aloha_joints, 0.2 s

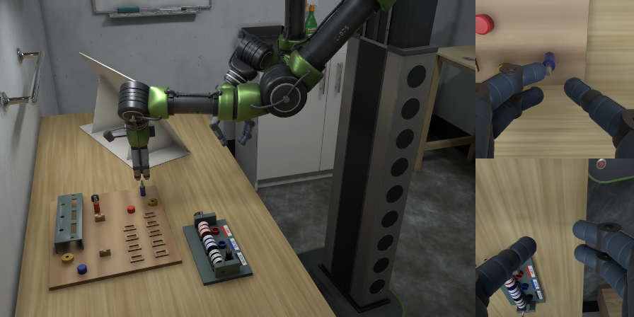R joints -42 -13 129 -23 -81 -131, 361 -1 150, 2 20 -98, -99 11 0, 31, tips 0 -24 146, 12 23 147, -12 24 147. L joints -20 32 61 40 -86 98, 605 -45 80, 0 0 -100, -20 -98 0, 16, tips 0 17 146, 12 -16 147, -12 -16 146. Torso joints 666. Base. Camera 811 1077 710, -35 -81 -47, -92 39 1
[-0.350, 0.551, 1.062, 0.690, -1.509, 1.710, 0.13, 0.000, 0.017, 0.146, 0.012, -0.016, 0.147, -0.012, -0.016, 0.146, -0.733, -0.236, 2.257, -0.396, -1.407, -2.282, 0.25, 0.000, -0.024, 0.146, 0.012, 0.023, 0.147, -0.012, 0.024, 0.147, 0.666, 0.000, 0.000, 0.000]

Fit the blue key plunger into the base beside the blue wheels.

[-0.347, 0.553, 1.029, 0.694, -1.486, 1.687, 0.13, 0.000, 0.017, 0.146, 0.012, -0.016, 0.147, -0.012, -0.017, 0.146, -0.733, -0.235, 2.257, -0.395, -1.407, -2.283, 0.24, 0.000, -0.025, 0.146, 0.012, 0.023, 0.147, -0.012, 0.024, 0.146, 0.666, 0.000, 0.000, 0.000]
